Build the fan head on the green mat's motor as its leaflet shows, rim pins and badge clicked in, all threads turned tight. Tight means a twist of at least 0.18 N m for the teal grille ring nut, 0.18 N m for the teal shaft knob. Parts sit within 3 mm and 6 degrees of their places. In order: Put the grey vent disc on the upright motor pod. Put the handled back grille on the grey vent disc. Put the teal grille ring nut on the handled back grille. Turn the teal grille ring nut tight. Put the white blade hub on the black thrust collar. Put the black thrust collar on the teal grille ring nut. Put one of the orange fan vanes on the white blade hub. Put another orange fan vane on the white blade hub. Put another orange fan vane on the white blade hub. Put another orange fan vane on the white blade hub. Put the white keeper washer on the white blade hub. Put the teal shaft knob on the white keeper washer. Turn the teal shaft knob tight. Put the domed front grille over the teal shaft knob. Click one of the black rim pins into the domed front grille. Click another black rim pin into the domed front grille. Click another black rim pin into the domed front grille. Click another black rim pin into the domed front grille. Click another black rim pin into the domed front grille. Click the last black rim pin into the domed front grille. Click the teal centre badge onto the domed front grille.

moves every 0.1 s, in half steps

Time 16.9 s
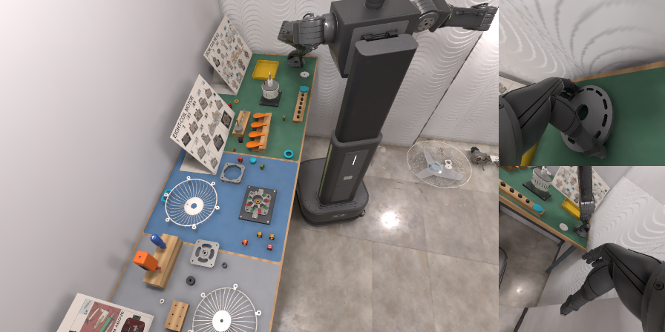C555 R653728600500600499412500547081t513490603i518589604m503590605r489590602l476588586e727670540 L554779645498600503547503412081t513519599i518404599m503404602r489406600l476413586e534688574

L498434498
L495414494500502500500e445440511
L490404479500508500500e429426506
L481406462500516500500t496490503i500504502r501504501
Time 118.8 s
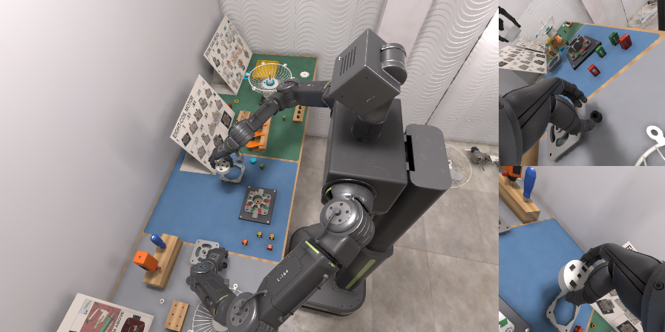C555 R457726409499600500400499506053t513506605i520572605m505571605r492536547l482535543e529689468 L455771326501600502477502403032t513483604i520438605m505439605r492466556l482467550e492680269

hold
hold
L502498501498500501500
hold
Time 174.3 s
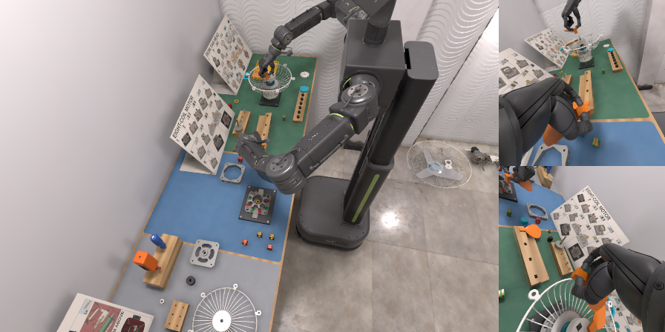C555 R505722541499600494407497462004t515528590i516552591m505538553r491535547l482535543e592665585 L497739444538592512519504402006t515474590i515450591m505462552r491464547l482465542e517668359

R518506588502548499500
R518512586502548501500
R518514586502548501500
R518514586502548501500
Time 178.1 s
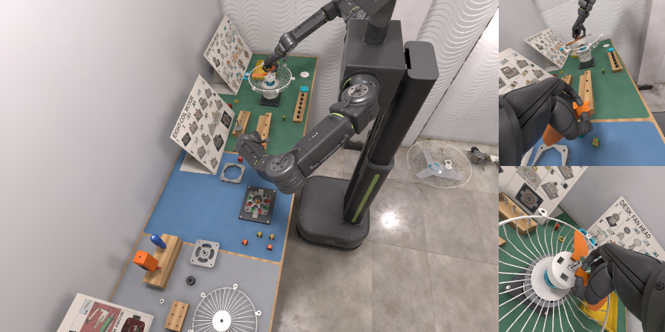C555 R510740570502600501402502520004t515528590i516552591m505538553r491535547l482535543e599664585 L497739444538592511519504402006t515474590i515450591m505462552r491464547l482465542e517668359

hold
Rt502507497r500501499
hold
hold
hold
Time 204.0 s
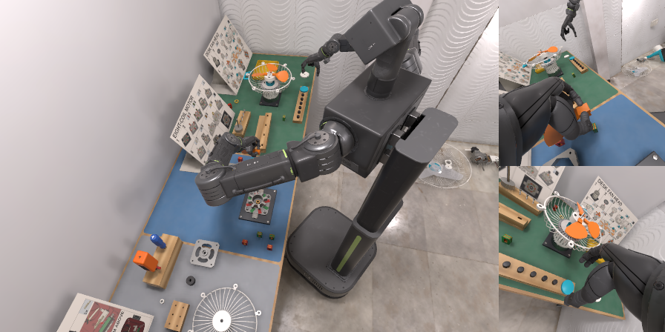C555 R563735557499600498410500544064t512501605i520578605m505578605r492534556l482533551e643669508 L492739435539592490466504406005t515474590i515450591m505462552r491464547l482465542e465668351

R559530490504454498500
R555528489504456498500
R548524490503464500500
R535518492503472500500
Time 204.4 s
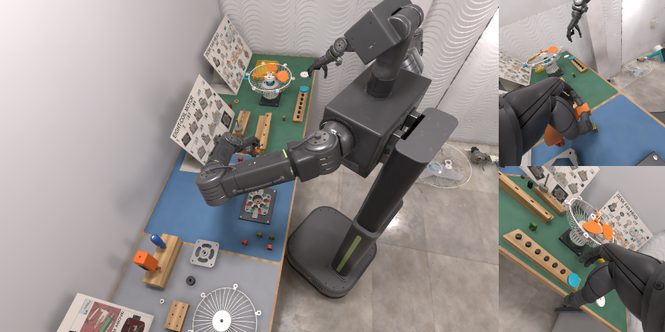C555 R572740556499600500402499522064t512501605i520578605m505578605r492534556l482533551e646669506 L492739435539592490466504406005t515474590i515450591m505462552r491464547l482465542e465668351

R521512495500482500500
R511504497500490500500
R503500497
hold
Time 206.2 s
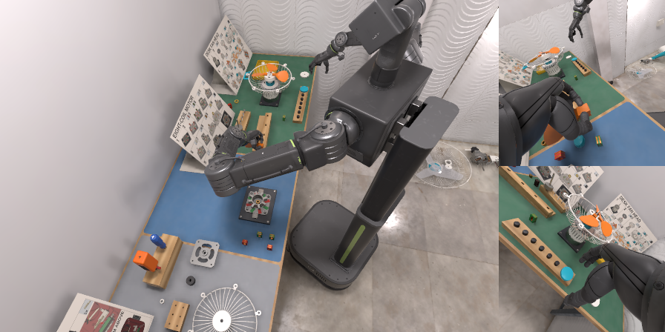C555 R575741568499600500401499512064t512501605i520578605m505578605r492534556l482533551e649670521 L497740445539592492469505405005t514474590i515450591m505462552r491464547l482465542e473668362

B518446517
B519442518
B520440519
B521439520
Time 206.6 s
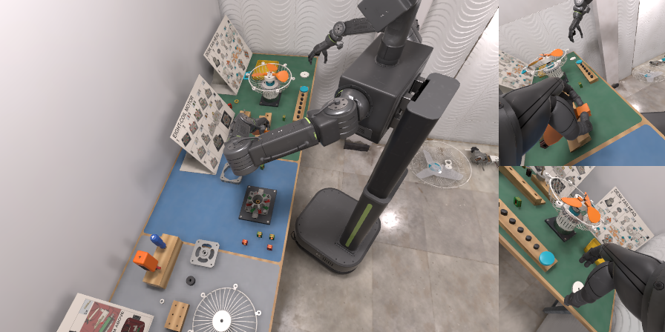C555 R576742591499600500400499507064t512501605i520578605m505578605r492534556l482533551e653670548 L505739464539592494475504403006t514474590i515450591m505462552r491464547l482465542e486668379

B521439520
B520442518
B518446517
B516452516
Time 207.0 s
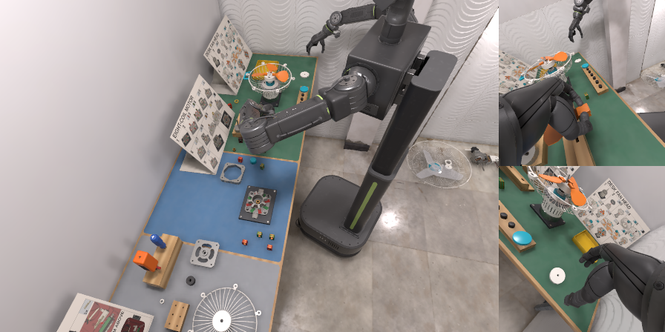C555 R576742615499600500400499501064t512501605i520578605m505578605r492534556l482533551e655670575 L512739484539592496480504402005t514474590i515451591m505462552r491464547l482465542e498668397

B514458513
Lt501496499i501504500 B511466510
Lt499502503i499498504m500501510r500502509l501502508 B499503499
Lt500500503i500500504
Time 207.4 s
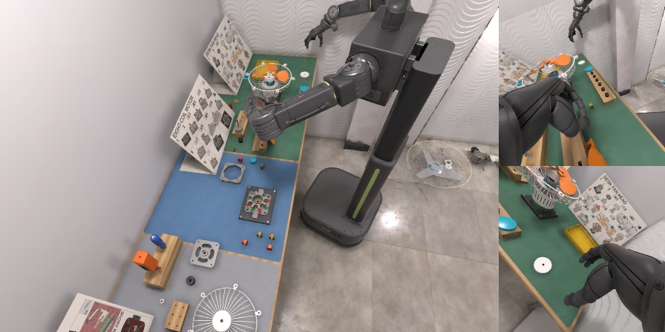C555 R576743628499600499400499499064t512501605i520578605m505578605r492534556l482533551e656670588 L516739495539592496483503402000t515467588i517457589m506463554r491465548l482466544e503668405

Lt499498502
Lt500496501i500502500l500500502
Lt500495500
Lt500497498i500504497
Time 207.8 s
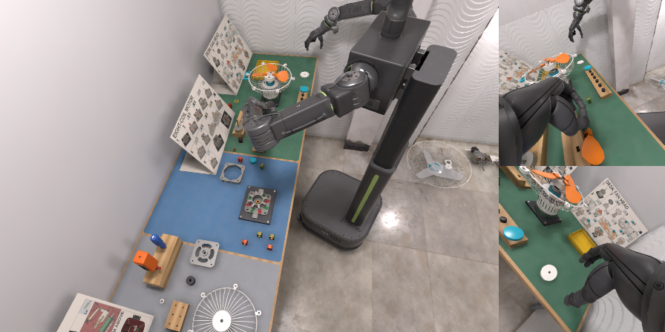C555 R575740619499600501400499499064t512501605i520578605m505578605r492534556l482533551e655670584 L513740487540592498482506402000t514466591i516457592m505464562r491466555l482467550e501668403

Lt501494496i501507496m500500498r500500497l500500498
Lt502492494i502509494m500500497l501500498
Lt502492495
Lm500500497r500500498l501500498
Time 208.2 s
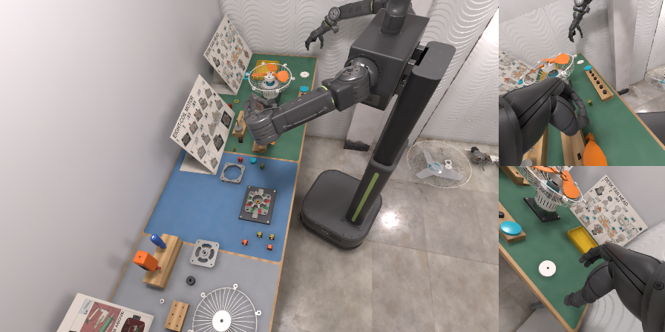C555 R576742622499600500400499499064t512501605i520578605m505578605r492534556l482533551e656670585 L514739490539592497482504402000t514466590i516458591m506463560r491466553l482467548e501668403

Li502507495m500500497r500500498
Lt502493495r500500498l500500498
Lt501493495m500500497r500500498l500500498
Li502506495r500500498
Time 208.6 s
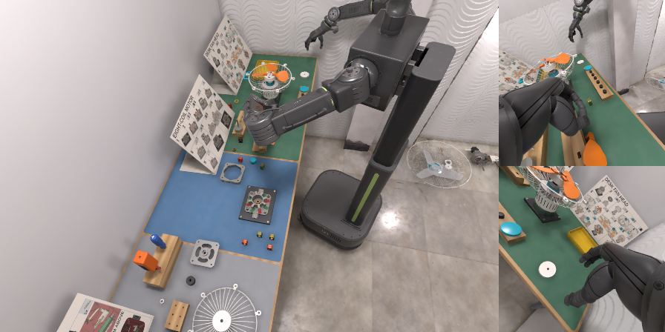C555 R576742623499600500400499499064t512501605i520578605m505578605r492534556l482533551e655670585 L514740490540592497482504402000t514466590i516458591m506463556r491466551l482467546e501668404

Lt501494496m500500498r500499498l500499498
Li502504497m500500498r500499498
Lt501497500i501500501m500500501r500500499
Lt500515512i498482508m499498515r500502506l501502502
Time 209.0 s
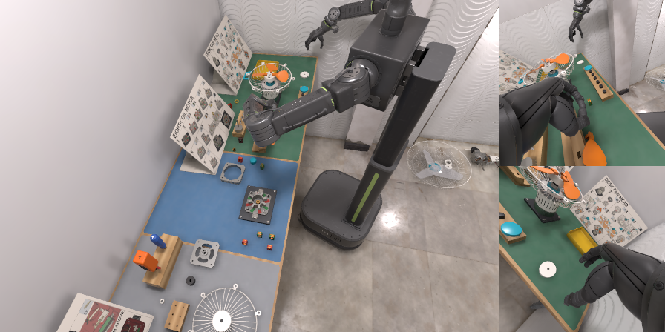C555 R576742622499600500400499499064t512501605i520578605m505578605r492534556l482533551e655670585 L514739490540592497482504402000t514466589i518458590m506463554r492466549l482466544e501668404

Lt497546513i498453510m498478537r499492534l502502519
Lt498563500i500439500m498440538r497455548l498482541
Lt498553489m499427521r497429535l493443536
Lt500528486i502476491r499432510l490426508
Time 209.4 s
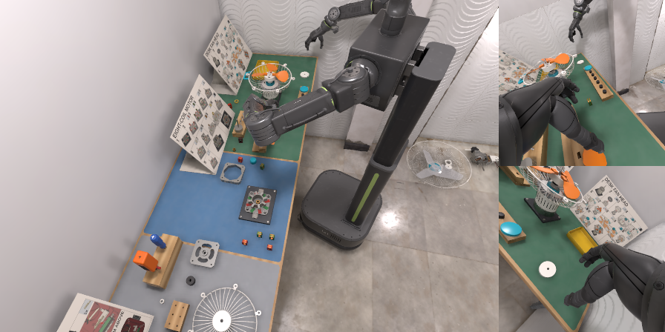C555 R576742622499600500400499499064t512501605i520578605m505578605r492534556l482533551e655670585 L514740490540592497482504402081t513514602i517407599m503431597r490448592l482464575e501668404

Lt499510491i501488493l495445489
Lt498503496m500493496l498475482
Lt500500499i500502502m500502502r500499501l501501501
L502504496501502504500t501494505i500511508m500509507r500508506l502508507
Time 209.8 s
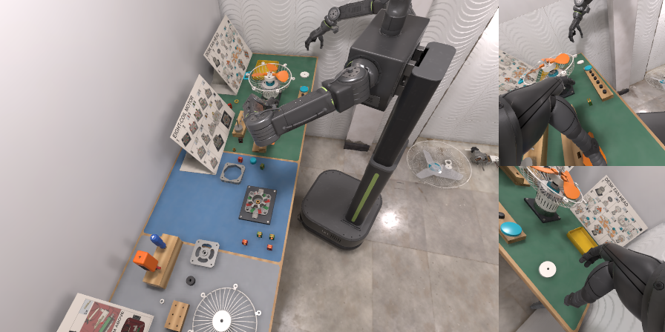C555 R576742622499600500400499499064t512501605i520578605m505578605r492534556l482533551e655670585 L514739490540592497482504402081t511531590i518389590m504389591r489393591l475398573e501668404

L502510496501504512500t502489508i500516510m500512509r500511508l502508508
L504518495500508520500t501489508i500509506m500513509r500506504l501503503
L506526491499510528500t500491506i500507504m500505504r500505503l500503502
L507534490501512534500m500505503
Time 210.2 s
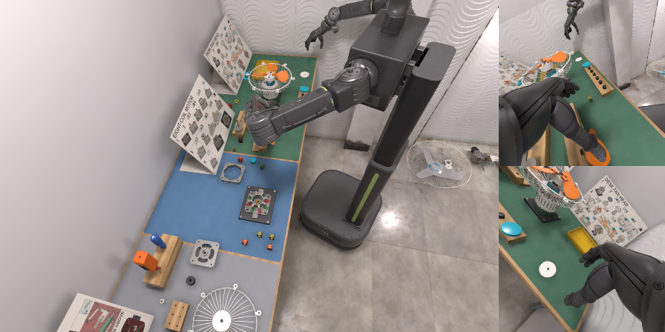C555 R576742622499600500400499499064t512501605i520578605m505578605r492534556l482533551e655670585 L514742490530595495478502402081t513520598i518403600m504403601r489402598l476405581e501668404

L507538490502514539500m500501500
L507540490501516542500t500501498i500504501m500504501
L507540490501516542500t500503498i500501500m500501500
L506542488501516542500t500499500
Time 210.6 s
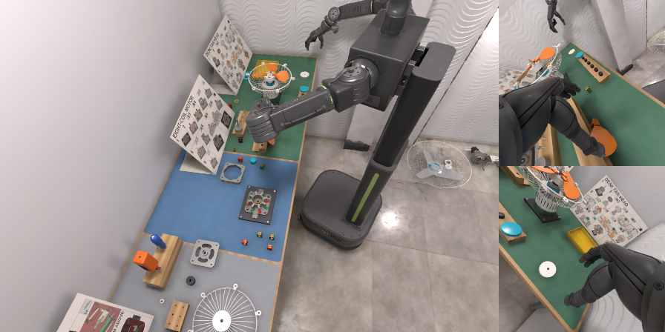C555 R576742622499600500400499499064t512501605i520578605m505578605r492534556l482533551e655670585 L514749488510599494471497404081t513518599i518408602m504405602r489405599l476408582e500667406

L506542488501516542500t500495502i500502501m500501500
L506544488501516542500t500489504i500505502m500502500
L506548488502516539500t500499501i500498500m500500501
L500552490503512533500t500499501i500499500
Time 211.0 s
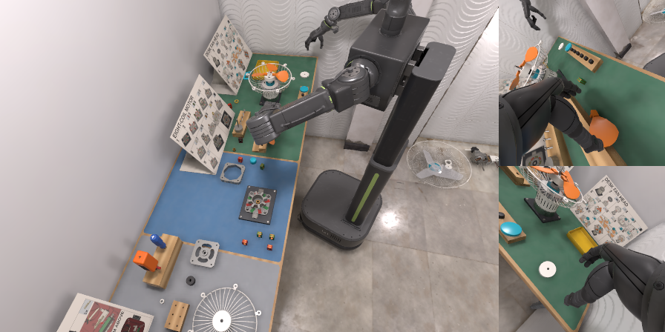C555 R576742622499600500400499499064t512501605i520578605m505578605r492534556l482533551e655670585 L514757486483598495463489408081t512512601i518410603m504407602r489405599l476408582e501671406

L494558492502510526500t500504499i500496498
L490556493500506517500m500499500
L488546494i500498499e504522515
L492530496
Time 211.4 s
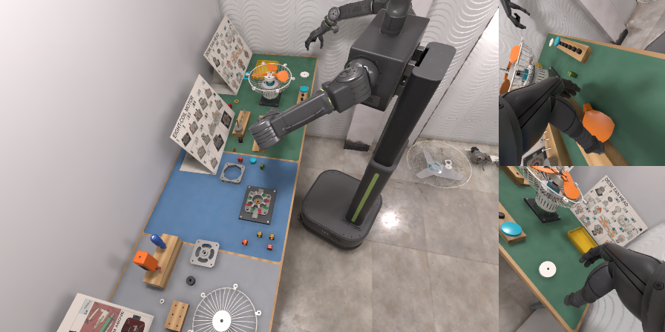C555 R576742622499600500400499499064t512501605i520578605m505578605r492534556l482533551e655670585 L513767485471596497460485409081t512515601i518406601m504405603r489405599l476408582e503677407

hold
L499504498501500502500
L500500497
hold
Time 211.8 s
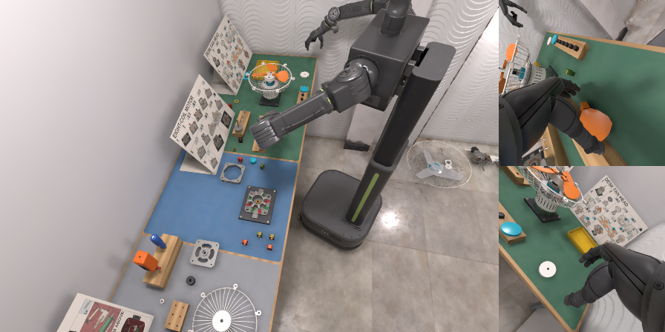C555 R576742622499600500400499499064t512501605i520578605m505578605r492534556l482533551e655670585 L512769485470595497460485410081t512516600i518406601m504405603r489405599l476408582e503678408

hold
L496508498
L493518498502500499500
L493524498
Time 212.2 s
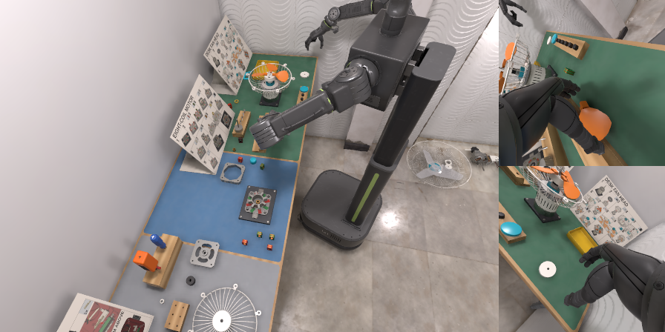C555 R576742622499600500400499499064t512501605i520578605m505578605r492534556l482533551e655670585 L511770485471596497460485409081t512516600i518406601m504405603r489405599l476408582e503679408

L493526498504498499500
L493524498
L493520498
L496516498
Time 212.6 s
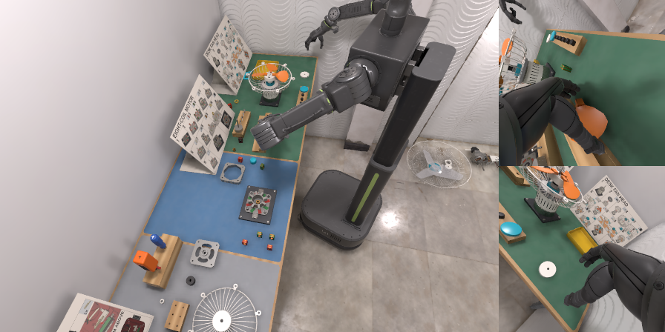C555 R576742622499600500400499499064t512501605i520578605m505578605r492534556l482533551e655670585 L510774485471596499461487409081t512516600i518406601m504405603r489405599l476408582e504681409

L498514497
L499508498
L499504498
hold
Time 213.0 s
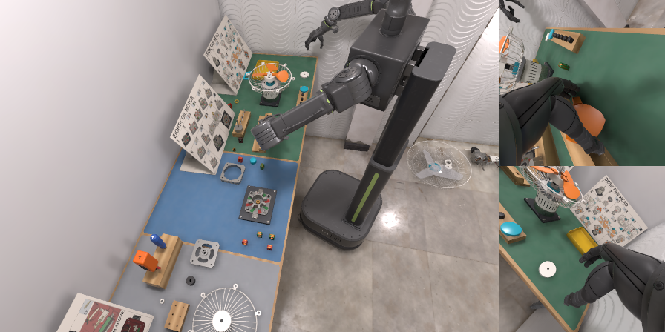C555 R576742622499600500400499499064t512501605i520578605m505578605r492534556l482533551e655670585 L509776485471596499461487409081t512516600i518406601m504405603r489405599l476408582e504682410

hold
Lt500497502i500503502m500504502r500502501l500503503
Lt500495503i500505503m500506503r500504503l500505504
Li500506503m500506502
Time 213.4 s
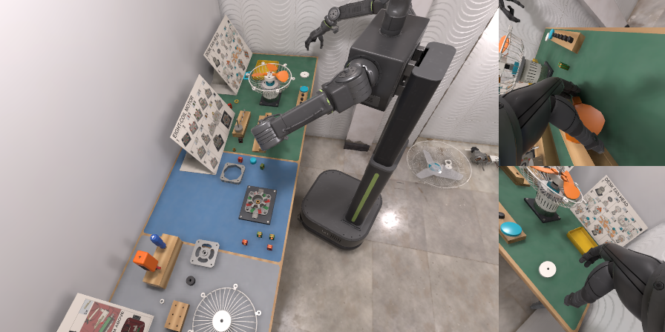C555 R576742622499600500400499499064t512501605i520578605m505578605r492534556l482533551e655670585 L509776485471596499461487409081t512513602i518408603m504409605r490407601l476411585e504682410

Lt500494503i500506503m500506501r500504502l500504503
Lt500495502i500505502m500505500r500506501
Li500504501m500505500r500506500l500502501
Lt500497501i500504500m499500500r500505500l501504502
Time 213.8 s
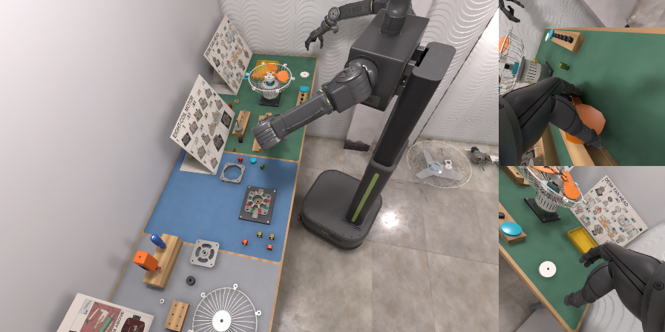C555 R576742622499600500400499499064t512501605i520578605m505578605r492534556l482533551e655670585 L509776485471596499461487409081t513509604i518415606m504413605r490414602l476415587e504682410

Lr500505500l501504502
Li500504500m500499500r500505500l500505502
Li500505500r500501500l500505502
Li500505500r500499500l500505502
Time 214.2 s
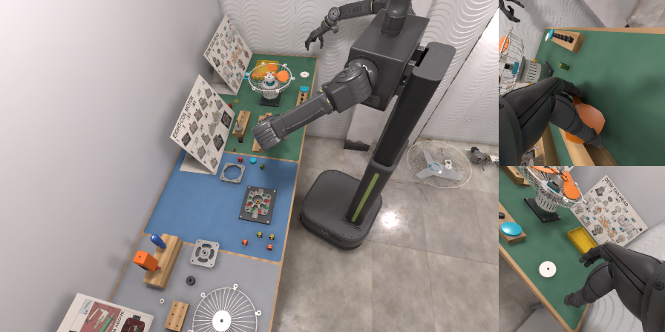C555 R576742622499600500400499499064t512501605i520578605m505578605r492534556l482533551e655670585 L509776485471596499461487409079t513508604i518421606m504412605r489417602l478423591e504682410

Li500504500l499505501
Li500504500l499505500
Li500505500l499504500
hold
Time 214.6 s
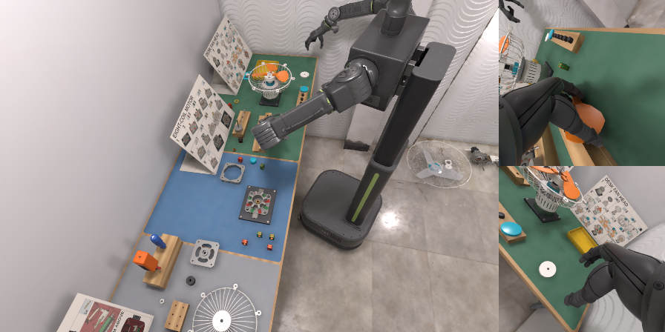C555 R576742622499600500400499499064t512501605i520578605m505578605r492534556l482533551e655670585 L510776485471596499461487409076t513508604i518426605m504411605r489416602l478429592e504682410

Li500504500l499504500
Li500505500l499505500
Ll499505500
Li500505500l499505500
Li500505500l498506500
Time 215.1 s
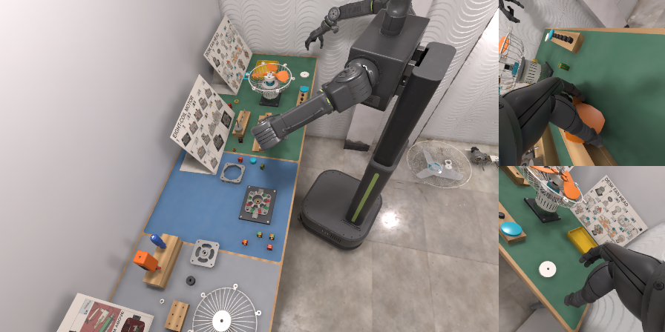C555 R576742622499600500400499499064t512501605i520578605m505578605r492534556l482533551e655670585 L510776485471596499461487409074t513508604i518432605m504411605r489416602l479433591e504682410

Li500505500l498506500
Li500505500l498506500
Li500505500l499506500
Li500506500l499506500
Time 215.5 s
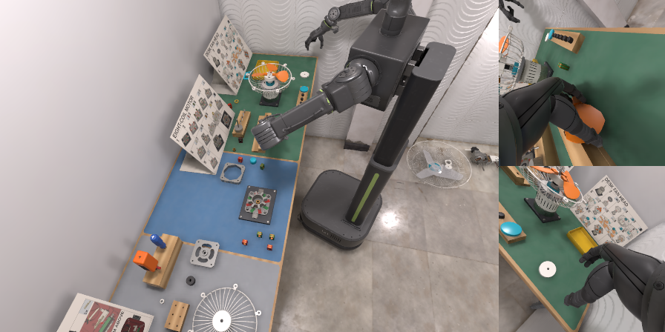C555 R576742622499600500400499499064t512501605i520578605m505578605r492534556l482533551e655670585 L509776485471596499461487409071t513508604i518437606m504411605r489416602l478438591e504682410

Li500506500l499506500
Li500506499l499505500
Li500506499l499505500
Li500506499l498505500
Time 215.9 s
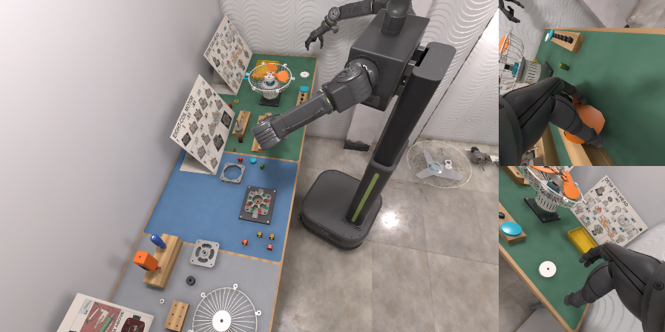C555 R576742622499600500400499499064t512501605i520578605m505578605r492534556l482533551e655670585 L510776485471596499461487409068t513508604i518443605m504411605r489416602l479443591e504682410

Li500504500
Lt500498501i499500500l498499501
Lt500492502i499501500m500502501r500501500l499485500
Lt500488503i499504499m500503501
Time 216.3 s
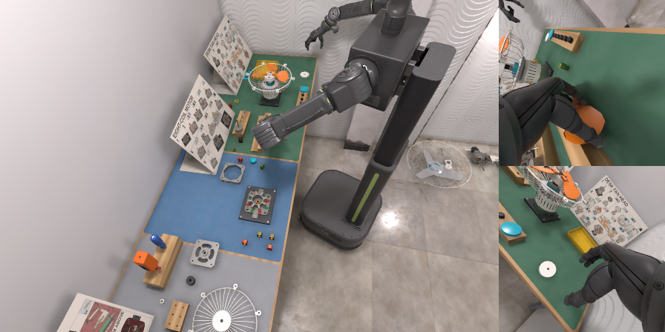C555 R576742622499600500400499499064t512501605i520578605m505578605r492534556l482533551e655670585 L509776485471596499461487409067t512507604i518444605m504412605r489416602l478443592e504682410

Ll499490500
Lm500504500r500502500l500496500
Lt500492501
Li500505498r501502500
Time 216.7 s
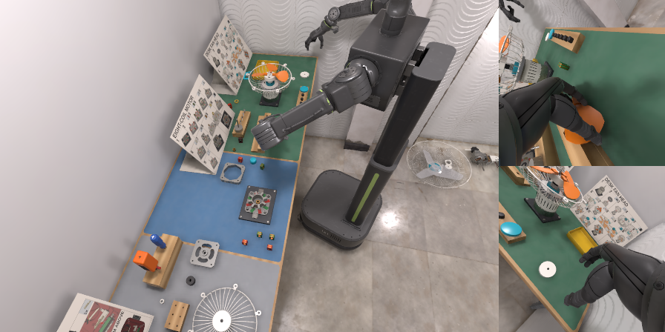C555 R576742622499600500400499499064t512501605i520578605m505578605r492534556l482533551e655670585 L509776485471596499461487409065t513505605i517444606m503412605r489417602l477431592e504682410

Lr501502500
hold
Lt499491501r500502500l500501500
Le502504499
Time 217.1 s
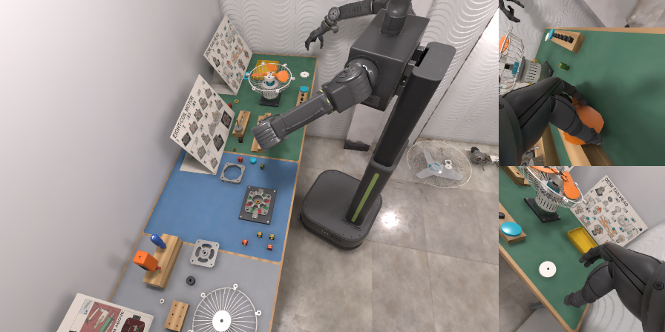C555 R576742622499600500400499499064t512501605i520578605m505578605r492534556l482533551e655670585 L509776485471596499461487409064t513505604i518445605m503413605r489418602l477431592e504682410

Le510516487
Le522530476
Lm500504501r501503501e531540469
Le536546468
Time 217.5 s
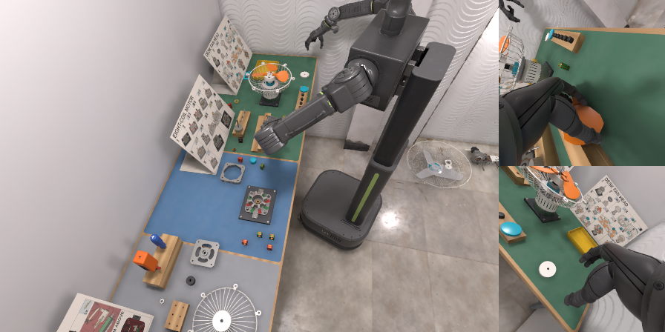C555 R576742622499600500400499499064t512501605i520578605m505578605r492534556l482533551e655670585 L509776485471596499461487409063t513504604i518445605m503413605r489418602l477432592e507686406

Le540548470
Le543548470
L500500497i500505499r501501500l500501500e546550475
L508500497500500497500e538540481
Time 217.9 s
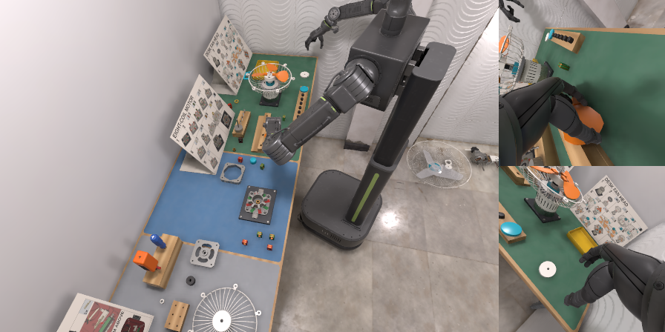C555 R576742622499600500400499499064t512501605i520578605m505578605r492534556l482533551e655670585 L510776485471596499461487409063t513504604i518445605m503413605r489419602l477432592e514694401

L515496496501502494500e524524489
L523496498500502490500t500492501m500504500r500501500
L527496500501504484500t500494501l499501500
L529498498500504477500m500503500
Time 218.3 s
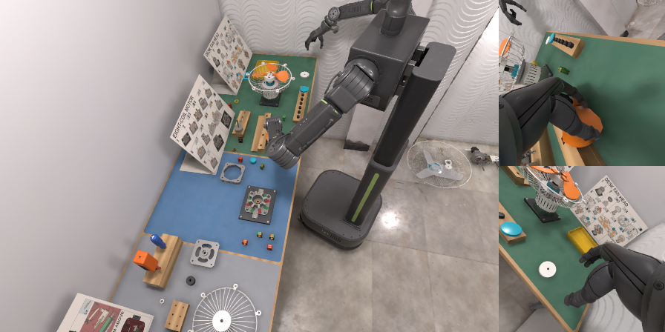C555 R576742622499600500400499499064t512501605i520578605m505578605r492534556l482533551e655670585 L513776485476597499459489409054t512499605i518450604m504414605r490420602l477433592e517697400

L528498497500506470500t500495500m500504500r500501500
L525500496499508463500t500496500
L522500499500510460500
L520500500499510458500i500501500r500501500l500501500
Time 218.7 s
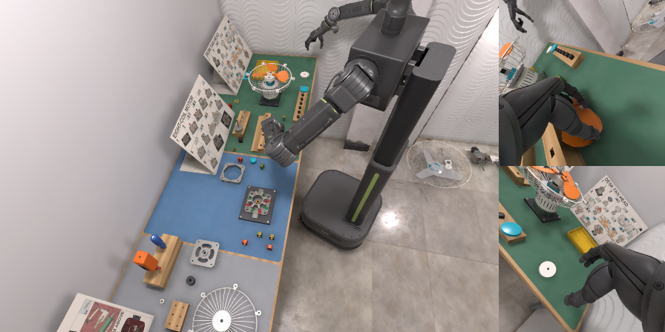C555 R576742622499600500400499499064t512501605i520578605m505578605r492534556l482533551e655670585 L518776485495600499454497411054t513499605i518450604m504414605r490420602l477434592e516696402

L517498500499510458500
L518498501496512458500t500494500r500501500
L517500500496514458500
L516500501495514461500r500502500
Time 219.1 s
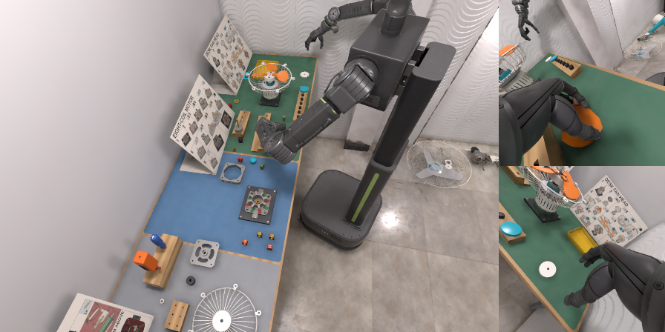C555 R576742622499600500400499499064t512501605i520578605m505578605r492534556l482533551e655670585 L521776485520598496448507415054t513499605i518451604m504414605r489421602l477434592e516699406

L514502499495512464500
L512502499495510471500
L509502498496508478500
L507500500498506487500t500494501r500502500
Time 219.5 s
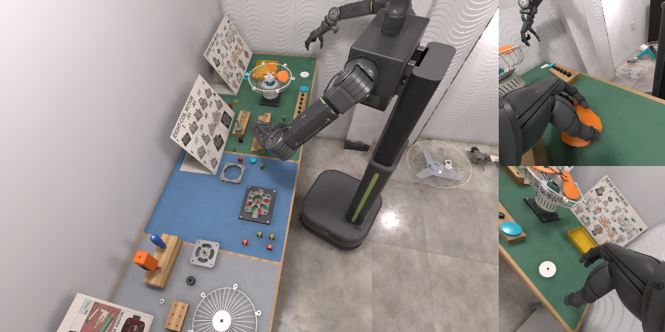C555 R576742622499600500400499499064t512501605i520578605m505578605r492534556l482533551e655670585 L524776485537592492445516418054t513499605i518451604m504414605r489421602l477435592e516702413

hold
hold
hold
Lr501502500
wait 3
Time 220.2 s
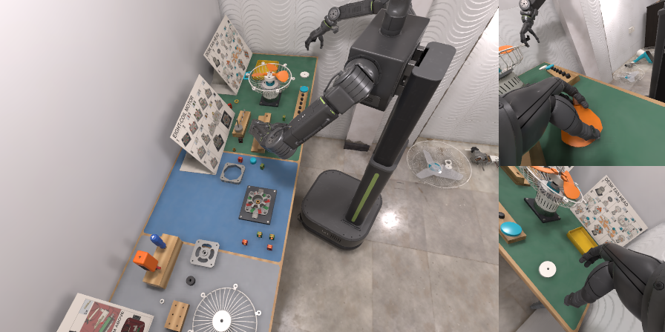C555 R576742622499600500400499499064t512501605i520578605m505578605r492534556l482533551e655670585 L524776485540591491444516419054t513499605i518451604m504415605r489422602l477435592e516702414

L502502496
hold
hold
Lt500495500i500499500
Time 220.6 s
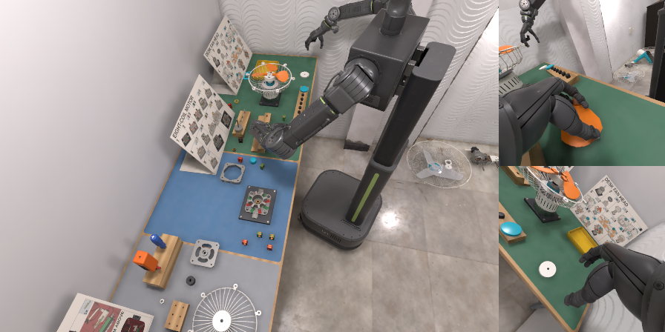C555 R576742622499600500400499499064t512501605i520578605m505578605r492534556l482533551e655670585 L524776485540591491444516419054t513499605i518451604m504415605r489422602l477435592e517702414

Lt499500500i500488503m500501500r500498501l500493499
Lt500509498i500470502m500496499r500490500l500482496
Lt500514496i500463499m500493498r500489499l499479494
Lt500515496i500469496m500493499r500486498l501486495
